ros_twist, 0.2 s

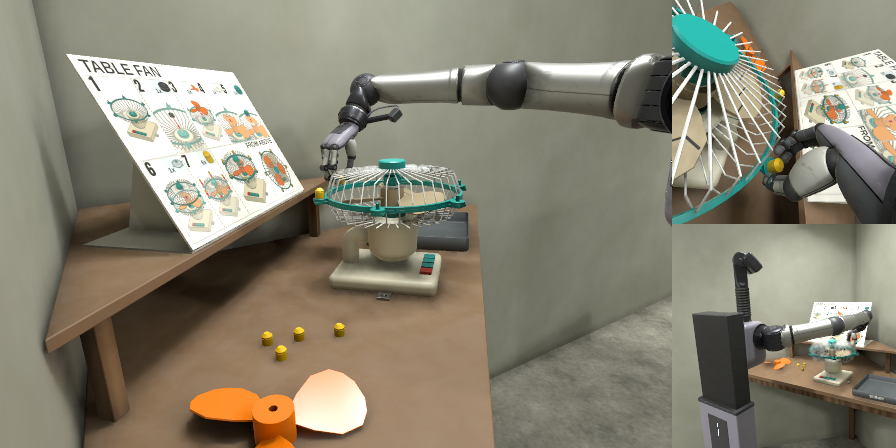R 605 -303 949, 0 0 -100, 49 87 0, 24, tips 12 21 104, 20 58 105, 5 58 105, -8 34 55. Base. Camera 349 541 1096, 30 -92 -27, -95 -30 -4

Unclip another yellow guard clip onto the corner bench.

twist: {linear: {x: -0.001, y: 0.000, z: 0.006}, angular: {x: 0.00, y: 0.00, z: 0.00}}
gripper: {position: 0.024}
thumb: {thumb_x: 0.000, thumb_y: 0.000, thumb_z: 0.000}
index: {index_x: 0.000, index_y: 0.000, index_z: 0.000}
middle: {middle_x: 0.000, middle_y: 0.000, middle_z: 0.000}
ring: {ring_x: 0.000, ring_y: 0.000, ring_z: 0.000}
cmd_vel: {linear: {x: 0.000, y: 0.000}, angular: {z: 0.00}}
